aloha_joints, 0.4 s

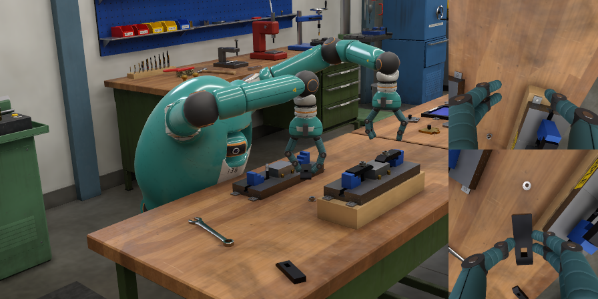R joints 124 77 -78 106 108 -95 35, 488 -221 143, 0 -1 -100, 93 38 -1, 25, tips 0 -21 145, 12 21 147, -12 21 146. L joints 138 57 -104 74 -62 85 40, 598 177 143, 0 0 -100, 100 -1 0, 70, tips 0 44 145, 12 -43 147, -12 -44 146. Torso joints 385. Base. Camera 1108 -1652 665, -50 82 -28, 86 51 -5
[2.410, 0.994, -1.820, 1.297, -1.077, 1.488, 0.701, 0.56, 0.000, 0.044, 0.145, 0.012, -0.043, 0.147, -0.012, -0.044, 0.146, 2.165, 1.336, -1.369, 1.844, 1.888, -1.656, 0.612, 0.19, 0.000, -0.021, 0.145, 0.012, 0.021, 0.147, -0.012, 0.021, 0.146, 0.385, 0.000, 0.000, 0.000]

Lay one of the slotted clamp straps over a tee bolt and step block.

[2.411, 0.995, -1.819, 1.298, -1.078, 1.488, 0.701, 0.56, 0.000, 0.044, 0.145, 0.012, -0.044, 0.147, -0.012, -0.043, 0.146, 2.262, 1.144, -1.371, 1.996, 1.954, -1.594, 1.184, 0.08, 0.000, -0.005, 0.139, 0.012, 0.007, 0.142, -0.012, 0.010, 0.142, 0.384, 0.000, 0.000, 0.000]
